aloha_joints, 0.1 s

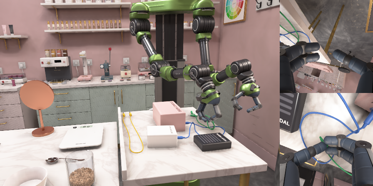R joints -31 38 60 0 -56 167, 681 121 49, 12 -9 -99, -75 -66 -3, 0, tips 0 -8 129, 12 4 131, -12 4 131. L joints 15 8 107 -11 -81 -106, 600 314 71, 43 -36 -83, 25 93 -28, 24, tips 0 21 130, 12 -20 131, -12 -20 131. Torso joints 664. Base. Camera 1537 -113 401, -97 -8 -24, -8 100 -3
[0.260, 0.147, 1.876, -0.188, -1.421, -1.858, 0.19, 0.000, 0.021, 0.130, 0.012, -0.020, 0.131, -0.012, -0.020, 0.131, -0.546, 0.666, 1.055, 0.000, -0.974, 2.916, 0.00, 0.000, -0.008, 0.129, 0.012, 0.004, 0.131, -0.012, 0.004, 0.131, 0.664, 0.000, 0.000, 0.000]

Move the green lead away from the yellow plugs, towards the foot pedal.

[0.260, 0.148, 1.875, -0.188, -1.421, -1.858, 0.18, 0.000, 0.021, 0.130, 0.012, -0.020, 0.130, -0.012, -0.020, 0.131, -0.534, 0.686, 0.968, 0.011, -0.906, 2.900, 0.04, 0.000, -0.014, 0.129, 0.012, 0.013, 0.131, -0.012, 0.013, 0.131, 0.664, 0.000, 0.000, 0.000]
